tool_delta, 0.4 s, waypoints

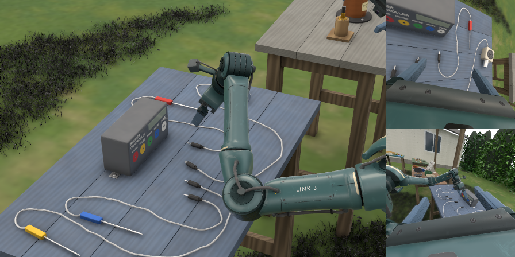R 410 641 1485, -79 7 -60, -57 -42 71, 110. L 30 842 1379, -27 80 53, 57 -31 76, 110. Base. Camera 991, -1 55 83, 100 1 0

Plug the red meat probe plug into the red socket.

R500500500 L497500533527504501500 B500500500
